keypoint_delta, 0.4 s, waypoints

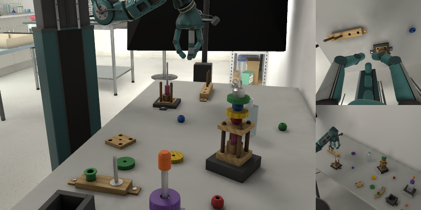R 107 201 1120, -1 100 0, -83 -1 -56, 21, tips 0 -19 152, 16 9 152, -16 10 152. Base. Camera 372, 0 33 94, 100 1 0

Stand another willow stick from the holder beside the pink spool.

R583541591495499500506499500t500500500i500500500m500500500 B500500500
